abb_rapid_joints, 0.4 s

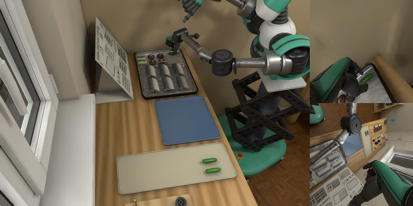R joints 124 10 -59 73 84 -98 -56, 536 32 419, 70 -22 -69, -16 88 -44, 72, tips 15 -12 123, 15 105 124, 6 43 74, -10 40 66, -21 40 59. L joints 93 -4 -87 62 89 -46 -21, 537 -242 34, 12 -10 -99, -14 98 -11, 18, tips 15 -22 125, 16 -67 125, 7 -43 72, -10 -41 65, -22 -40 58. Torso joints 183. Base. Camera 669 1104 890, -1 -72 -70, -100 1 0
T_ROB_R: MoveAbsJ [123.9,10.2,-58.9,73.3,84.5,-97.8,-55.9], vmax, fine, tool0;
T_ROB_R: g_MoveTo 71.5;
T_ROB_R: Set_thumb [15.1,-12.1,123.0];
T_ROB_R: Set_index [15.0,105.5,123.7];
T_ROB_R: Set_middle [6.1,43.4,74.1];
T_ROB_R: Set_ring [-10.1,39.9,66.3];
T_ROB_R: Set_little [-21.2,39.6,59.3];
T_ROB_L: MoveAbsJ [92.6,-4.4,-87.4,61.7,89.4,-45.5,-21.2], vmax, fine, tool0;
T_ROB_L: g_MoveTo 18.1;
T_ROB_L: Set_thumb [15.1,-22.3,124.7];
T_ROB_L: Set_index [15.6,-67.3,125.5];
T_ROB_L: Set_middle [6.6,-43.3,72.3];
T_ROB_L: Set_ring [-10.3,-40.5,64.8];
T_ROB_L: Set_little [-21.7,-39.9,57.7];
Set_torso [182.9];
Set_base [0.0,0.0,0.0];

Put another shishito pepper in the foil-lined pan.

T_ROB_R: MoveAbsJ [124.0,10.0,-59.0,73.1,84.5,-97.8,-56.0], vmax, fine, tool0;
T_ROB_L: MoveAbsJ [97.5,7.1,-84.7,74.3,92.2,-50.2,-19.2], vmax, fine, tool0;
T_ROB_L: g_MoveTo 14.0;
T_ROB_L: Set_thumb [15.1,-25.8,124.7];
T_ROB_L: Set_index [15.5,-67.0,125.5];
T_ROB_L: Set_middle [6.6,-43.4,73.4];
T_ROB_L: Set_ring [-10.3,-40.6,66.4];
T_ROB_L: Set_little [-20.9,-39.6,59.2];
Set_base [0.1,0.0,0.0];
